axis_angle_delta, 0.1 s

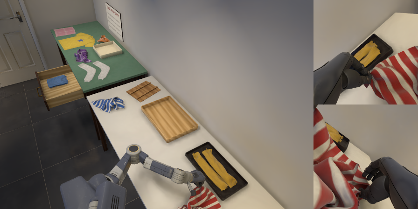R 568 -118 826, 52 -8 -85, 84 -12 53, 29, tips 15 26 124, 21 70 125, 4 69 125, -13 70 122, -28 72 109. L 610 77 907, 17 -1 -99, -98 9 -17, 0, tips 14 -43 126, 22 -48 125, 3 -54 127, -13 -47 122, -27 -48 109. Base. Camera 40 -387 2159, 38 65 -66, 86 -50 0

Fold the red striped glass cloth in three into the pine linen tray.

right position: 0.1 0.0 -0.1; gripper: 2.3; thumb: -0.1 0.3 0.0; index: 0.0 -0.3 0.0; middle: 0.0 -0.4 0.0; ring: 0.0 -0.5 0.0; little: 0.0 -0.4 0.0
left position: 0.0 0.0 0.0; thumb: 0.3 -2.0 -0.7; index: -0.2 1.0 -0.4; middle: 0.1 0.8 -0.4; ring: 0.0 0.0 0.0; little: 0.0 0.0 0.0
base: 0.0 0.0 0.0
